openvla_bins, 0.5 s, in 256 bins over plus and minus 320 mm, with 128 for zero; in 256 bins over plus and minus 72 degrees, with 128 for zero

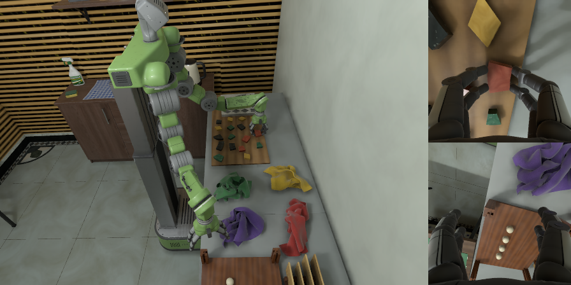R -22 379 997, 7 74 67, 96 -24 17, 126, tips 18 -74 147, 18 74 147, -18 74 147, -18 -74 147. L 291 -68 1673, 6 74 67, 100 -7 0, 37, tips 18 26 146, 18 -27 146, -18 -27 146, -18 26 146. Base. Camera 1129, -6 -73 -68

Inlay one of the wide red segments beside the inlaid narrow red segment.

128 128 128 128 128 128 255 128 128 128 128 128 128 128 128 128 128 128 128 126 116 121 128 129 129 45 128 128 128 128 128 128 128 128 128 128 128 128 128 128 128
